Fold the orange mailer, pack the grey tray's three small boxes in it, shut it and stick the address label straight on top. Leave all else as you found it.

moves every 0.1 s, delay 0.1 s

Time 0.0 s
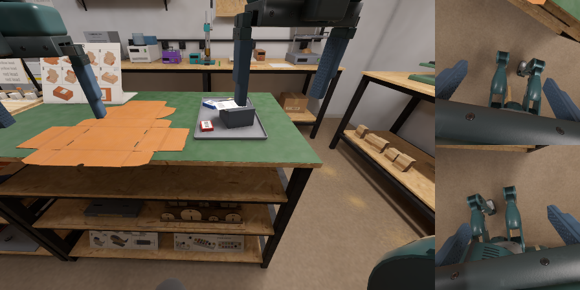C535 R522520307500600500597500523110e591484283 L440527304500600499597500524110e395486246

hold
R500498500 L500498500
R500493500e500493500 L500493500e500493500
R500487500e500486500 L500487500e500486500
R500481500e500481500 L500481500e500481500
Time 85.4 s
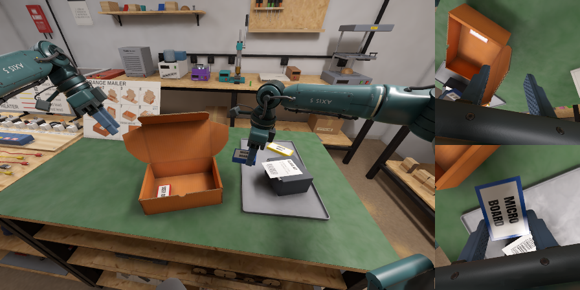C535 R523588349488599503518499598053e593527311 L421564360542591501458518589050e407522286

R437503492499480501500
R439504495500482501500
R455511497500486501500
R472518498500491501500
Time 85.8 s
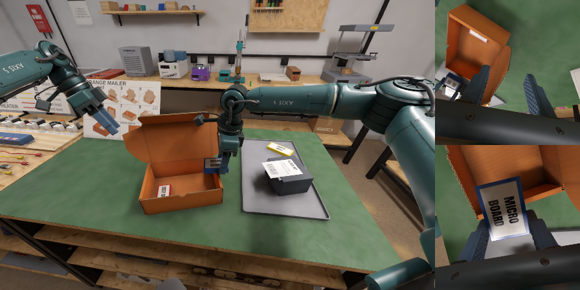C535 R498589346487599498489500599053e573528320 L421564360542591501458518589050e407522285

R487514500500496502500
R496505501501499501500
hold
hold
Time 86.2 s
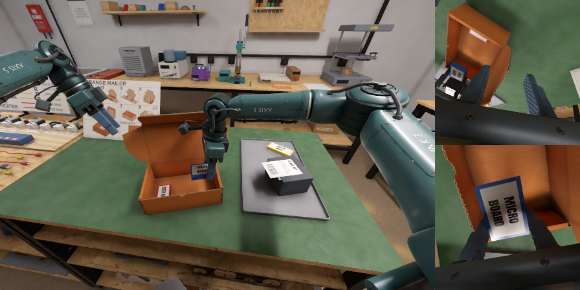C535 R493594346486599498484500599053e570530321 L421564360542591501458518589050e407522285

R500515500
R500530500
R500539500
R500539500e497516502
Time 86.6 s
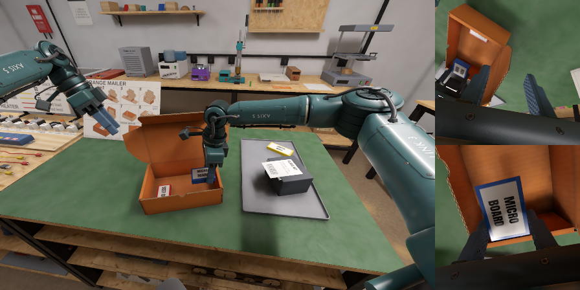C535 R493602346486599498484500599053e570535322 L421564360542591501458518589050e407522285

R500534500e495514502
R500524500500500500511e497510501
R500514500
hold
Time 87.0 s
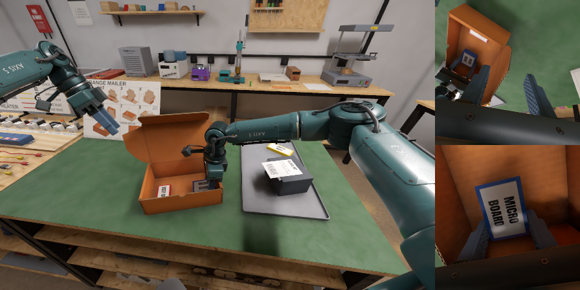C535 R493616345486599498484500599060e568540322 L421564360542591501458518589050e407522285

hold
hold
hold
R500489500
R500476500
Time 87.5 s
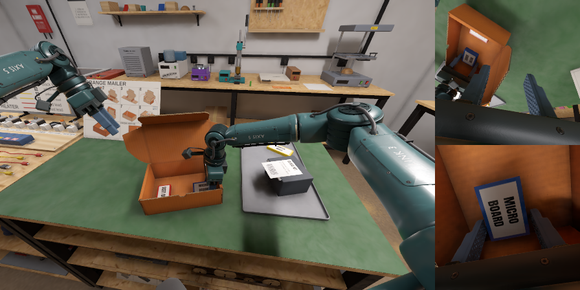C535 R493616345486599498484500599064e568539322 L421564360542591501458518589050e407522285

R500463500
R502457500
R511451500500503501500
R524453501501506501500
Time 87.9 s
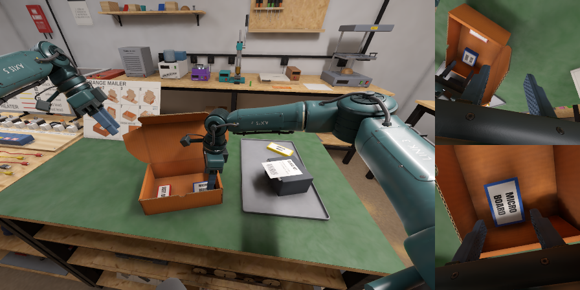C535 R494599346486599498484499599064e572531321 L421564360542591501458518589050e407522285

R544468502502512502500
R558490503501516502510
R565500508501518503500e556502472
R564501515502517503500
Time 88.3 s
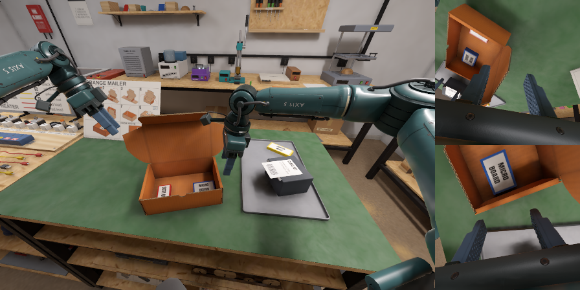C535 R513588347483598504503497600072e594528311 L421564360542591501458518589050e407522286

R558500527502517503500
R551499539501516503500
R547499547501515503500
R546499548501515503500
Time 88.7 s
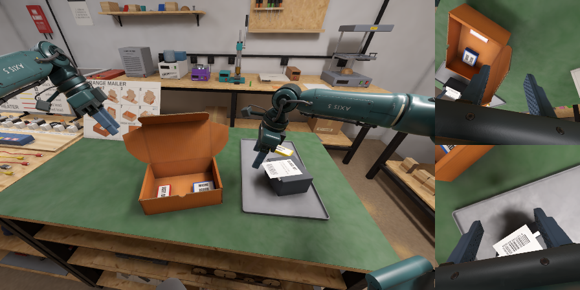C535 R538588360479597511528495596074e605531303 L421564360542591501458518589050e407522285

R546499549501515504500
R545499549501515504500
R545499550501515505500e491502508
R543501548501514505500e486502511
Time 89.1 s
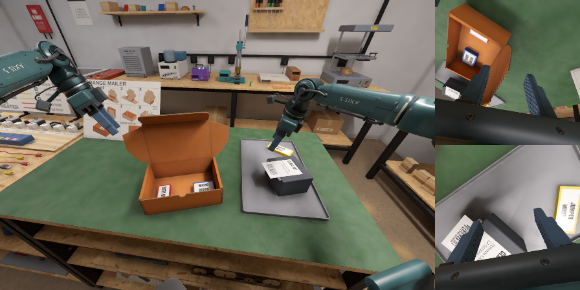C535 R558588380477596516549497587074e604533305 L421564360542591501458518589050e407522285

R542506545502514504500
R537514540501512504500
R523525527501508502500
R507533512
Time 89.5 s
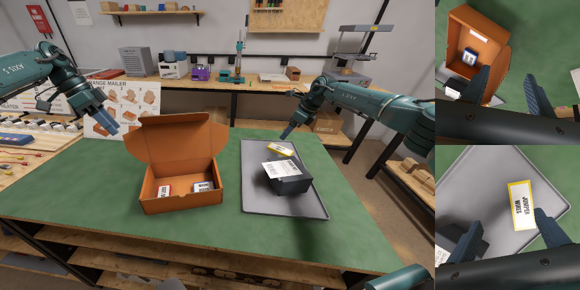C535 R574590396474594521563500577074e597536310 L421564360542591501458518589050e407522285

R501524503501501500500
R500509500
hold
hold
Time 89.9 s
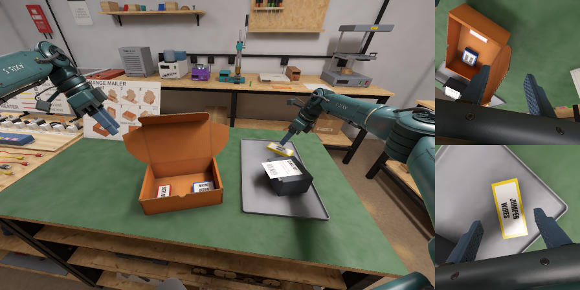C535 R576600399474594523566500575074e595541312 L421564360542591501458518589050e407522285

R496517505
R492534509
R490538510
R491530509
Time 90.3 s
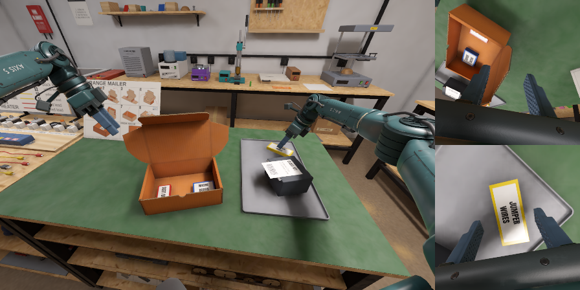C535 R574609401474594523566500576074e588547315 L421564360542591501458518589050e407522285

R495518504
hold
hold
R500500500500501499462
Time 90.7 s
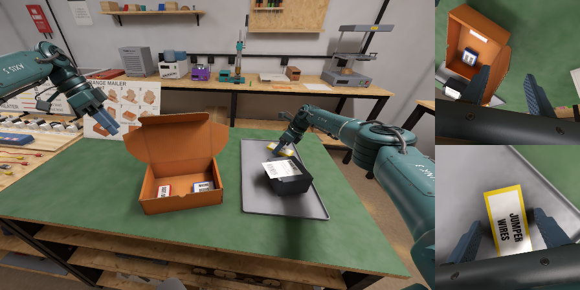C535 R572615403474594523566500576074e585550317 L421564360542591501458518589050e407522285

hold
R500500500500500500500
hold
R500500500
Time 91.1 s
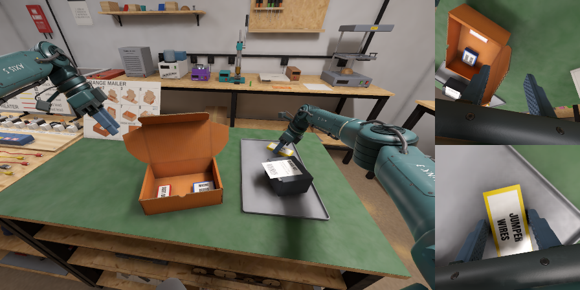C535 R572615403475594523566499575050e585549317 L421564360542591501458518589050e407522285

hold
hold
hold
R500478500
R500455500
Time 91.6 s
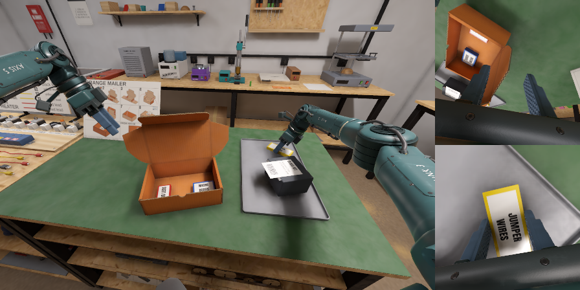C535 R572615403474594523566500575048e586548316 L421564360542591501458518589050e407522285

R499438498500498500500
R498438494500492500500
R495453483500474500500
R493475470500455500500
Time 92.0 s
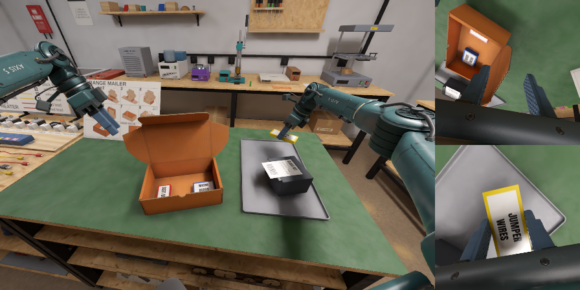C535 R572589401472594521558499581048e590537315 L421564360542591501458518589050e407522285

R491491465499447500500
R490498463499444500500
R490501463499444500500
R490501463499444501500
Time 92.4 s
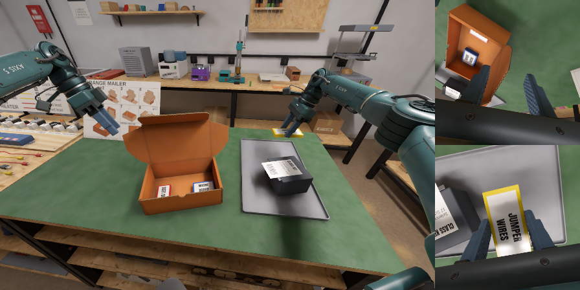C535 R568585386466594494484500599048e589536315 L421564360542591501458518589050e407522285

R490501466500445501500
R489502469500445500500e496496502
R489501472500443499500e493493504
R488500475499443500500
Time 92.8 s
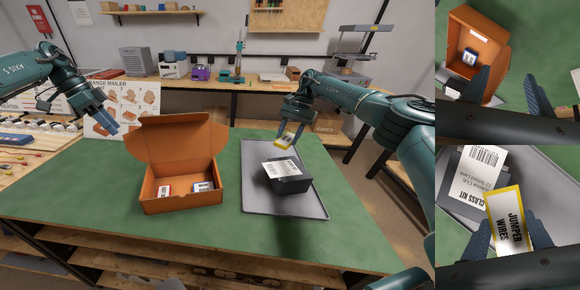C535 R563586372482594470417501555048e588535315 L421564360542591501458518589050e407522285

R488501478499444500500
R488501480500446500500
R487500480500446500500e501489498
R486500480500445500500e502485497
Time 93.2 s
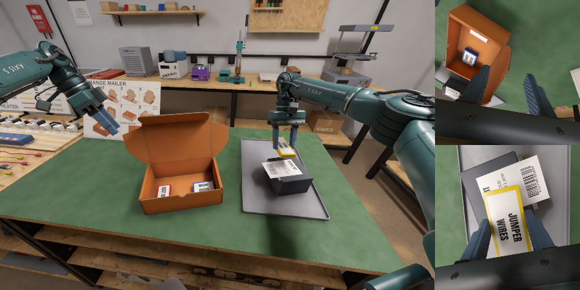C535 R558586363510593465403502476048e587532315 L421564360542591501458518589050e407522285

R481501481499444500500e501488497
R477501482499444500500
R470501483499445500500
R466500485499447501500
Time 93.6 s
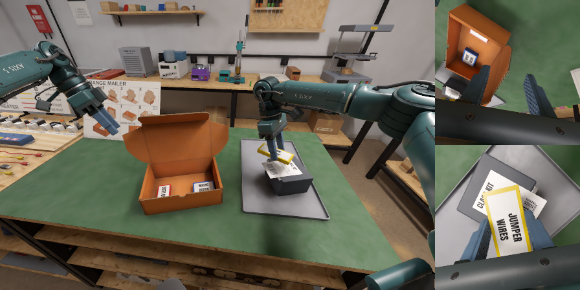C535 R549586355534593484453501411048e587528315 L421564360542591501458518589050e407522285

R463500485500446501500
R460501485500446500500e490493503
R455502487499446500500e484493505
R448502490499446500500e479496507
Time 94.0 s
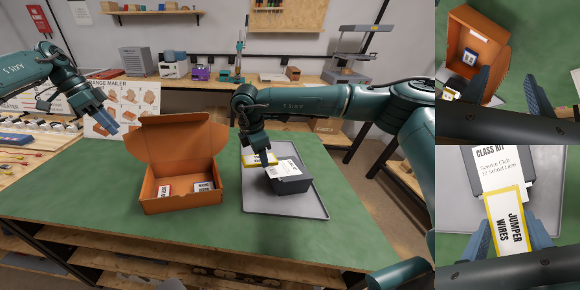C535 R532586349535593512532500405048e582526317 L421564360542591501458518589050e407522286

R440502493500448500500e472499509
R434503496500450500500e467498509
R430503499499452500500
R429503501499455501500
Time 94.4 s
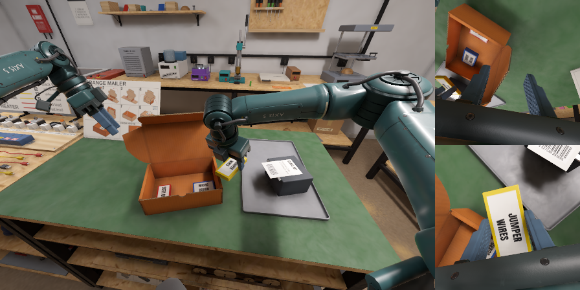C535 R506587347518593533590499456048e567525320 L421564360542591501458518589050e407522286

R431504505500462501500
R433505509500469501500
R445509511500478501500
R460512512500486501500
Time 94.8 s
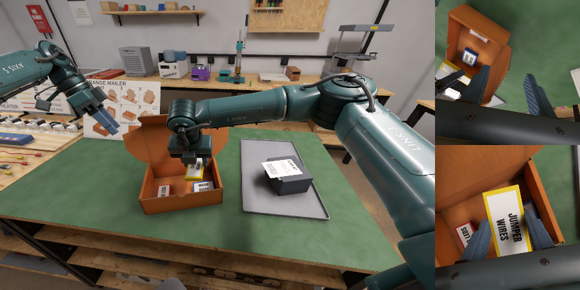C535 R477589349499593536600498507048e550528322 L421564360542591501458518589050e407522286

R480509509500493501500
hold
hold
hold
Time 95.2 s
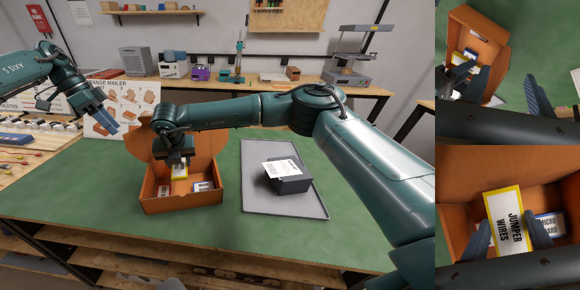C535 R469592352495593536599499517048e546530322 L421564360542591501458518589050e407522285

hold
R500500500
R500509500499500499500
R500524499496500499500
R500536499494500499500
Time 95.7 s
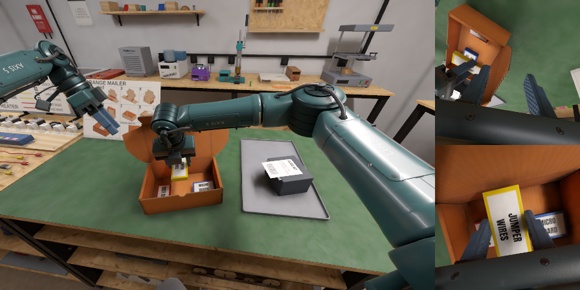C535 R469595352495594535599499516048e545533323 L421564360542591501458518589050e407522286

R500542499
R500539499498500500500
R500530500
R500519500500500500511
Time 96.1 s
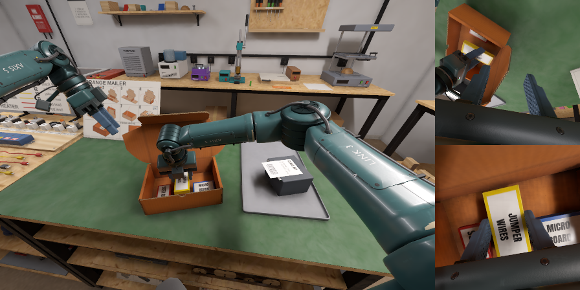C535 R469612351496596529599499516048e543542323 L421564360542591501458518589050e407522285

R500509500
hold
hold
hold
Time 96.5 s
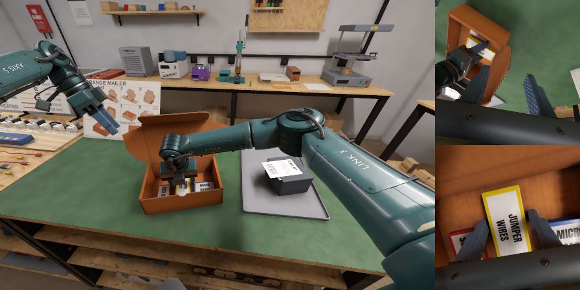C535 R469615351496595530599499516059e543543323 L421564360542591501458518589050e407522285

hold
R500489500
R500476500
R500463500
R503455500
